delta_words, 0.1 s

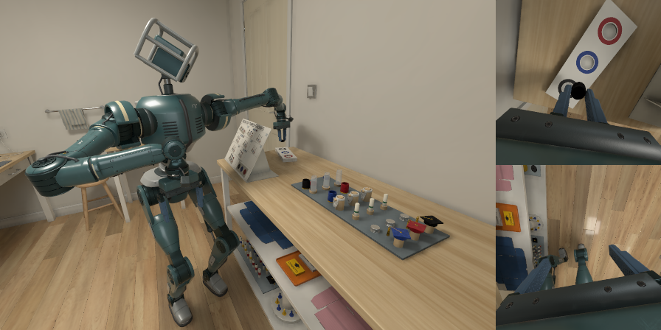R -223 375 625, 0 100 0, -73 0 -69, 110. L 224 376 1518, 5 99 -11, -89 -1 -45, 27. Base. Camera 484, -2 34 94, 100 5 0

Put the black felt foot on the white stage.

R right 0 tipaway 0 L left 4 down 22 away 30 tipnear 1 ccw 1 tipright 1 close 1
